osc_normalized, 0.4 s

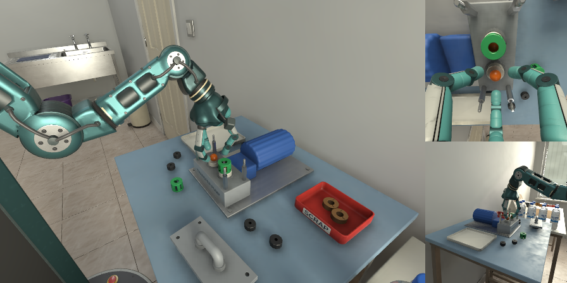R 405 342 106, 0 0 -100, -95 -31 0, 45, tips 0 -31 153, 26 15 152, -26 15 153. Base. Camera 590 -107 435, -32 79 -52, 94 34 -6

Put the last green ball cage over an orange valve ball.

[-0.192, -0.287, 0.154, 0.000, 0.000, 0.000, 0.40, 0.000, 0.000, 0.000, 0.000, 0.000, 0.000, 0.000, 0.000, 0.000, 0.000, 0.000, 0.000]
